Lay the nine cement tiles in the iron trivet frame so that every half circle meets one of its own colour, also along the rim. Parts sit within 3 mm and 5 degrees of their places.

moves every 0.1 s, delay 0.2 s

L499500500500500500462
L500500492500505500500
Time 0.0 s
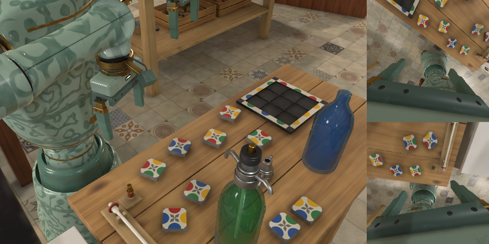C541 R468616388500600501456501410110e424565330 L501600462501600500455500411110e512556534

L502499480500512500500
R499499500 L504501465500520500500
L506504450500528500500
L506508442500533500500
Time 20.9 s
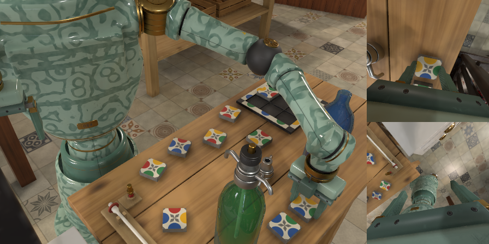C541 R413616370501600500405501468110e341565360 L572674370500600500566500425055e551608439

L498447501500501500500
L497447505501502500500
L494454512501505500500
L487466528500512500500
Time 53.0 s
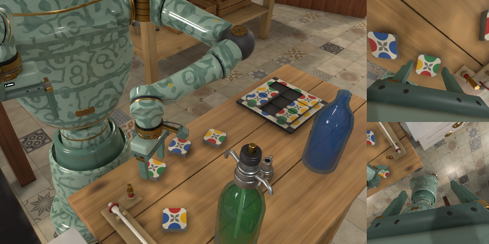C541 R416616385501600501410501456110e346566365 L477672401499600499455499410072e534602447

hold
hold
L500500501500500500473
hold
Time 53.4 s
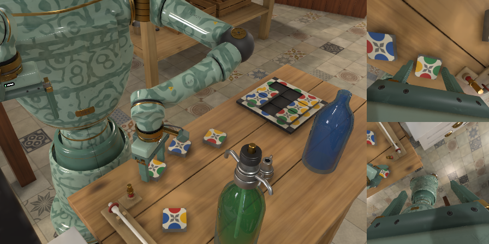C541 R416616385501600501410501456110e346566365 L477674401499600499455498410072e534604447

hold
L500499500
hold
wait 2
L501487502500501499500
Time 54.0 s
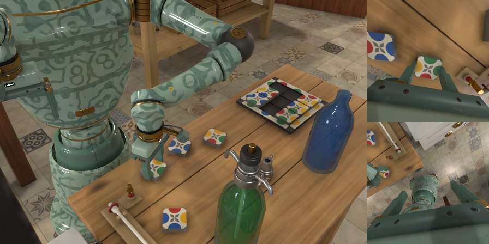C541 R416616385501600501410501456110e346566365 L478674401499600499455499410055e534604447

L505475506501503499500
L517472517501509500500
L529474528501516500500
L539483537501520500500
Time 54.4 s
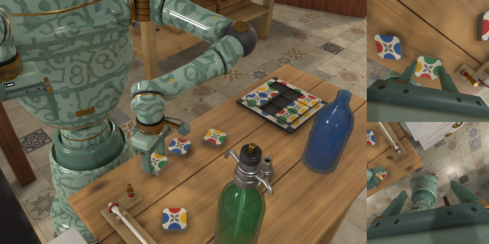C541 R416616385501600501410501456110e346566365 L479667403500600499452499412055e535600448

L543492541501523500500
L544498541500524500500
L544500541501524500500
L544500542501524500500
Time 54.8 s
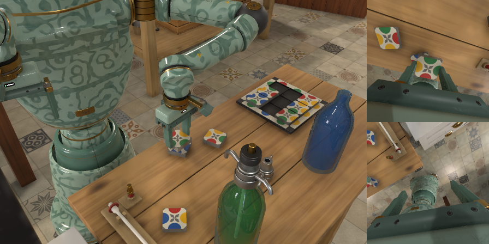C541 R416616385501600501410501455110e346566365 L497661418500600499427499431055e546596468

L544499542500524500500
L544500542500524500500
L544500542501524500500
L545500542501524500500
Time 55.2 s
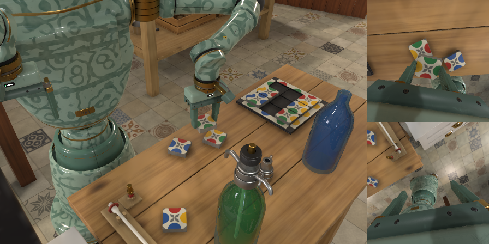C541 R416616385501600501410501455110e346566365 L517661436500600499408499462055e549595498

L544500541500523500500
L544500541500523499500
L544499541500524499500
L545499541500524500500
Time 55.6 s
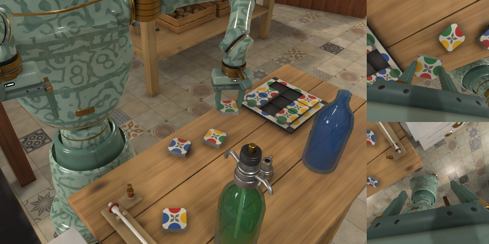C541 R416616385501600501410501456110e346566365 L537661454499600499400499497055e542591524

L545499540500524500500
L544500540500524500500e485499521
L544500540500524499500e487503517
L544500540500524499500e491503511
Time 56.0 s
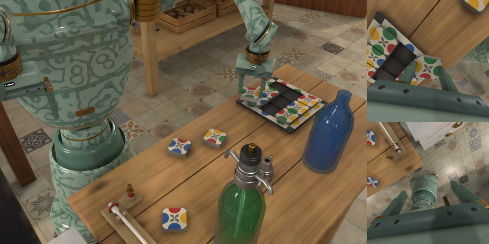C541 R416616385501600501410501456110e346566365 L557661472499600500406499533055e534587538

L543501540500523500500e494503507
L540503536500521500500e498503502
L533508530500518499500e502506498
L521512518500512499500e503506497
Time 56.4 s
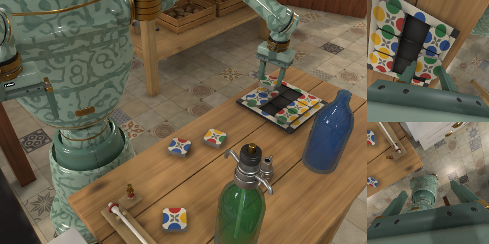C541 R416616385501600501410501456110e346565365 L576662489499600500422499563055e530589543

L510512508500506499500e504503496
L503507503
L501502500
hold
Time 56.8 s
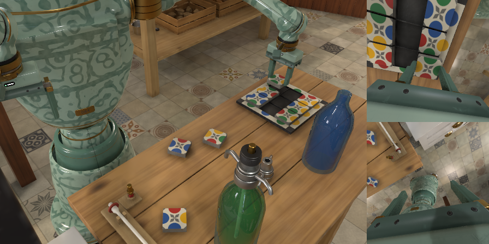C541 R416616385501600500410501455110e346565365 L584666497499600500433500574055e531590542

hold
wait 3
L499500499
hold
hold
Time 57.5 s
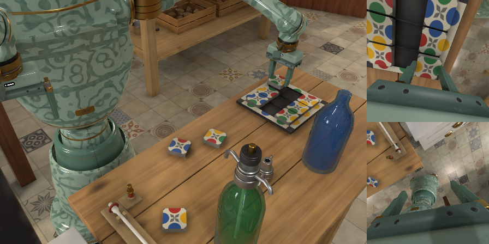C541 R416616385501600501410501456110e346565365 L585667496500600500433500574055e531591542

hold
L502500501500501499500
L503503501501501499500
L502507501
L501509501500500499500
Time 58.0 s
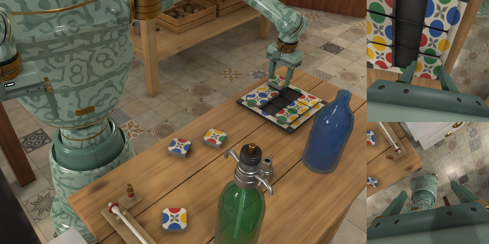C541 R416616385501600501410501456110e346565365 L585667496500600500433500575055e531591542

L500508500
L499507500
L499504500
L500501501500500500517
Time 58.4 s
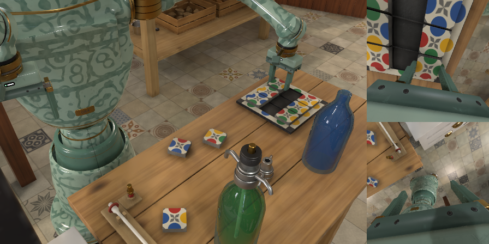C541 R416616385501600501410501456110e346565365 L585671496501600500433500575055e532591541

L500500501
hold
hold
hold
hold
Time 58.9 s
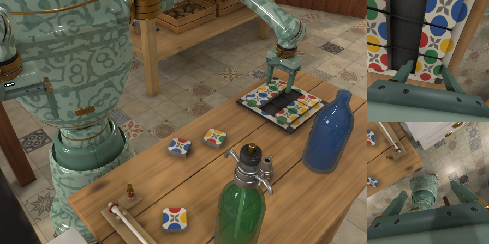C541 R416616385501600501410501456110e346565365 L586672497501600501434500575072e532591540

L497488499500502501500
L493477495500506501500
L480474484499516501500
L467477472499527501500
L460485466500535500500e498502502
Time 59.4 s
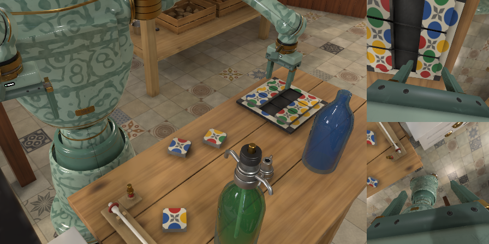C541 R416616385501600501410501456110e346565365 L583666495500600500439500579072e531590542

L456494462500539500500e503504496
L454499461500540501500e507502492
L453500462500540501500e510502488
L453500461499540501500e513502484
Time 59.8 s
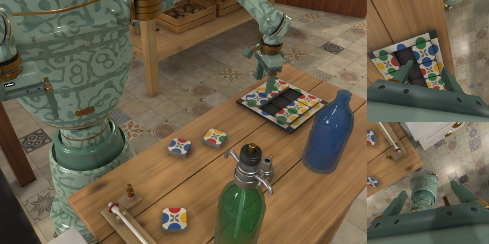C541 R416616385501600501410501456110e346565365 L565661479501600500488500599072e530590543

L454500461499540501500e516503478
L454499461500540501500
L453500461500540501500
L454500461499539501500
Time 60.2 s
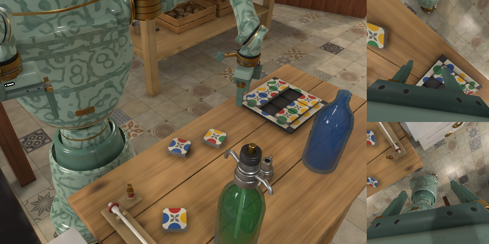C541 R416616385501600500410501456110e346565365 L545661463500600500546499589072e536591536

L455500462499539501500
L455499462500540500500
L455500462500540500500
L454500461500540501500e510501434
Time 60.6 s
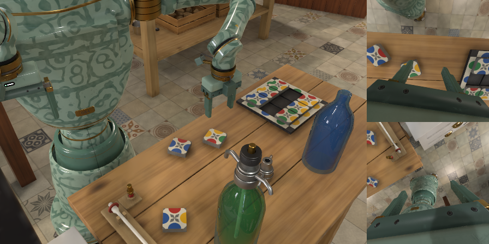C541 R416616385501600500410501456110e347565365 L525661446500600500588499547072e545592517

L455500462499538501500
L461503466499534501500
L467509472500529501500
L479512482500519501500
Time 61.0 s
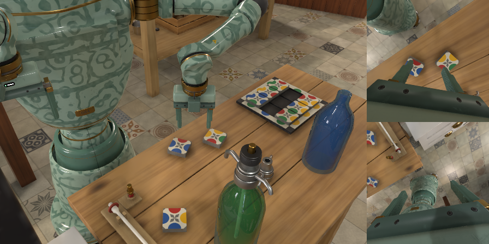C541 R416616385501600500410501456110e347565365 L504661429501600500599499489072e549594489

L490513491499509500500
L497508498
L500502500
hold
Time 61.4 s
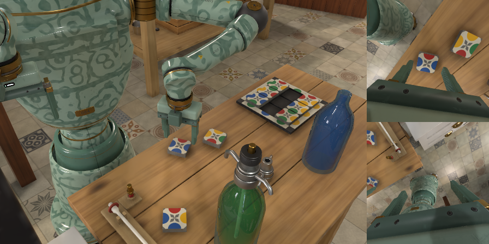C541 R416616385501600501410501455110e347565365 L496666422501600500594500465072e547598474

hold
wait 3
L501500501
hold
L500499501
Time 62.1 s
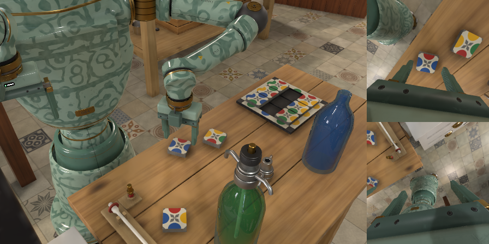C541 R416616385501600501410501456110e346565365 L497667422500600500594500465072e547598474

hold
hold
L498507499499500501500
L496514498
L497515499
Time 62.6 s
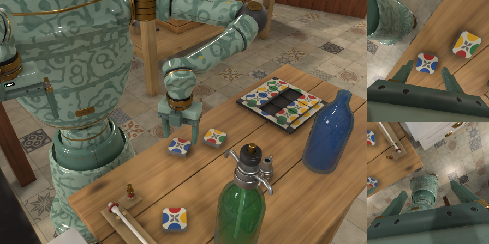C541 R416616385501600501410501456110e346565365 L497666423500600500594500465072e547598474

L498512501
L500508501
L500504500
L500501500
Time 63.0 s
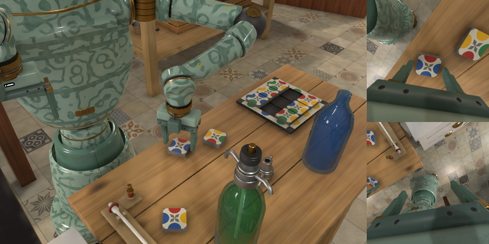C541 R416616385501600501410501456110e346565365 L496673422499600499594500465072e546602473

hold
L500500501499500500473
hold
hold
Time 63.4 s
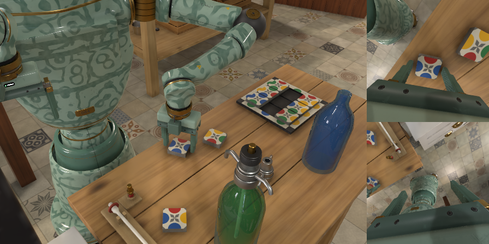C541 R416616385501600501410501456110e346565365 L496674422499600499594500465072e546602473

hold
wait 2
L501488501501499500500
L503476503502494500500
L512471507502480499500
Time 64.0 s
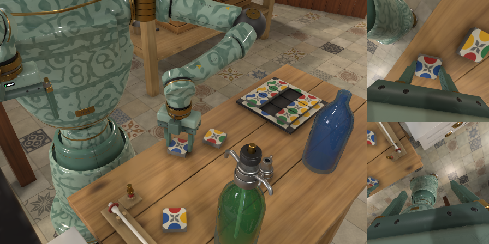C541 R416616385501600501410501456110e346565365 L496674422499600498594500465055e546602474

L521472512501466499500
L526482516500458500500
L528493517500455500500
L529498517500453500500
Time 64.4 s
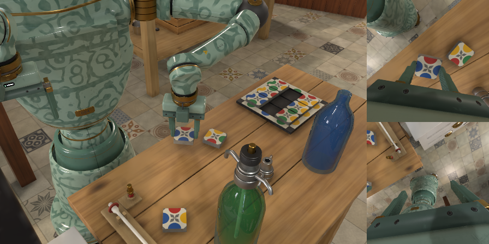C541 R416616385501600501410501456110e346565365 L501663425500600500600500494055e548595480

L529499517500453499500
L528499517501453499500
L528500517501453500500
L529500517500454500500
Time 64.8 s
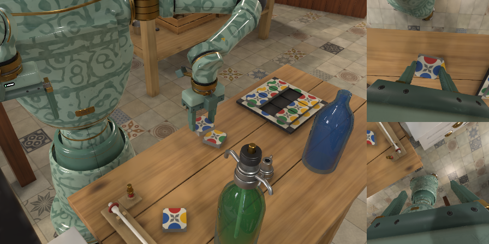C541 R416616385501600501410501456110e346565365 L514661432499600500580501560055e549593496

L529499517500454499500
L528499516501454499500
L528500516501454499500
L529500516500454500500
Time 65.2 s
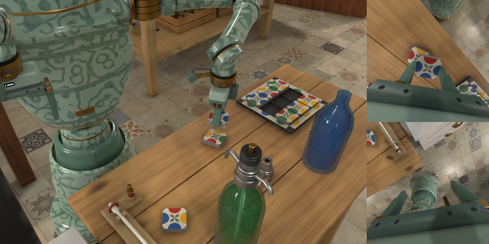C541 R416616385501600501410501456110e346565365 L527661440499600499520501598055e547592510

L529499517500454500500
L528499517501454500500
L528499517501454499500
L529499516501454499500
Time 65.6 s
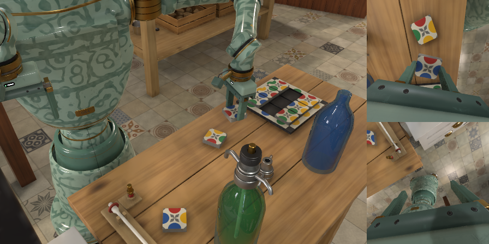C541 R416616385501600501410501456110e346565365 L540661447499600499452500588055e544592519

L529500517500454500500
Re500500499 L528500517500454500500e494503511
L529499517501453499500
L529499516501454499500
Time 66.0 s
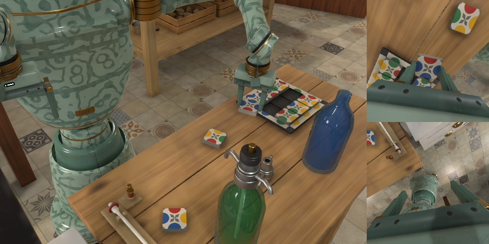C541 R416616385501600501410501456110e346565365 L553661454499600499406500535055e542591525

L528500516500455500500
L526503515500458500500
L522507513501465499500
L514511508501477499500
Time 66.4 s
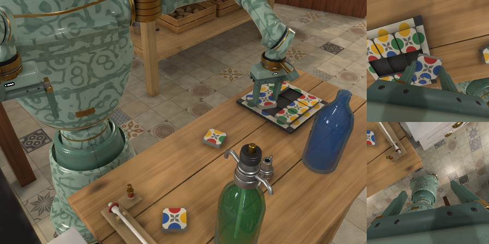C541 R416616385501600500410501455110e346566365 L566661461500600499406499465055e540591529

L506512504500489499500
L502508502
hold
hold
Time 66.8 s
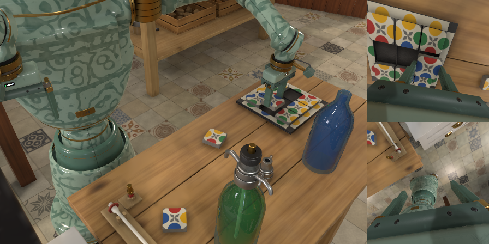C541 R416616385501600501410501456110e346566365 L573666465500600500425500433055e540591528

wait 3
L499498500
hold
hold
L500499500
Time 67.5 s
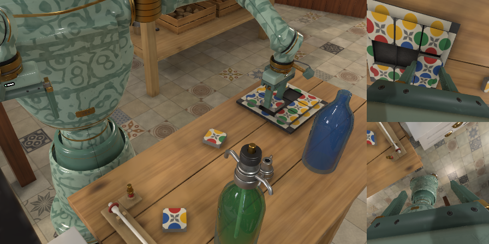C541 R416616385501600501410501455110e346566365 L573667465500600500425500433055e540591528

hold
L500500500
L500503501
L500507501
L500509500
L500509500
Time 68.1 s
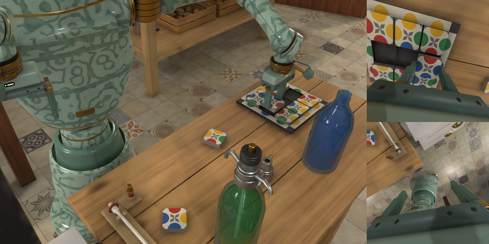C541 R416616385501600501410501455110e346566365 L573668465500600500426500433055e540591528

L500507501
L500506501
L499504500
L500502500500500500517
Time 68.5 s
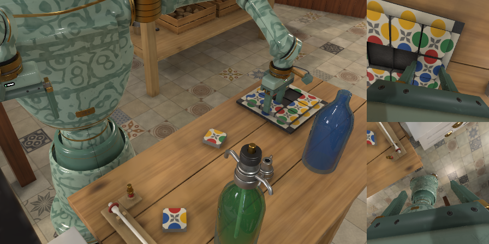C541 R416616385501600501410501455110e346566365 L573671465500600500425500433055e541592527

L500500500
hold
hold
hold
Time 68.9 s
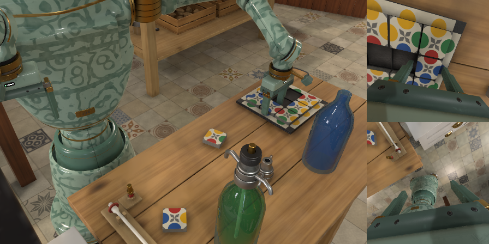C541 R416616385501600501410501456110e346566365 L573672465500600500425500433072e541592526

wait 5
L498489499500501501500
L494478496500504501500
L481474488500513500500
L466477478500523500500
L458486472500530500500
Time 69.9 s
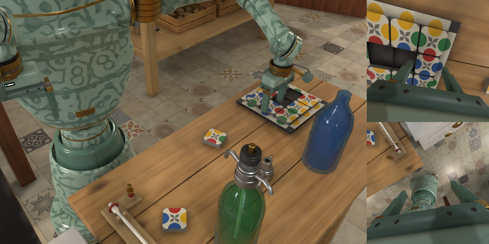C541 R416616385501600501410501455110e346566365 L572668464500600500424500435072e541591527

L454494469500533500500
L452499468500535501500
L452500468500535501500
L453500469500534500500
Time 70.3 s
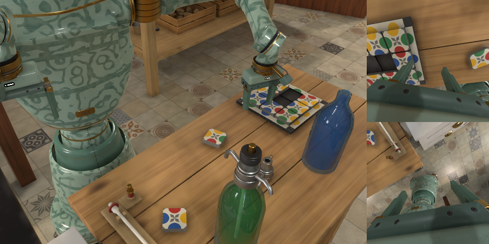C541 R416616385501600501410501456110e346566365 L555661453500600500404500472072e542592524

L454500470500533500500
L459504472500529501500e509505462
L465509477500525501500e507503466
L479511486500515500500e503505476
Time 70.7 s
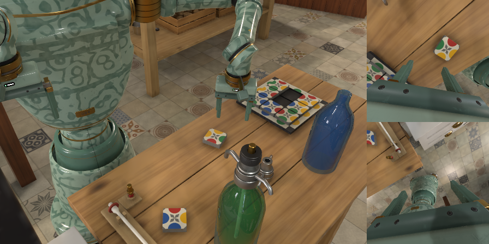C541 R416616385501600500410501455110e347566365 L534661439501600500403501524072e547595510

L491512494500507500500
L497508499
hold
hold
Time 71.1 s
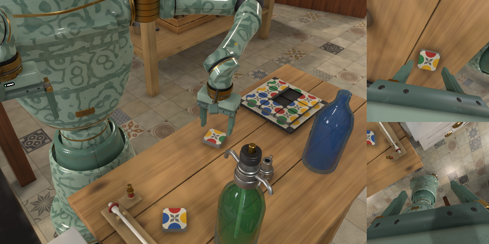C541 R416616385501600500410501455110e346565365 L523666432501600501412500548072e549597499

hold
L500506499499500500500
L499513498498500500500
L499514499
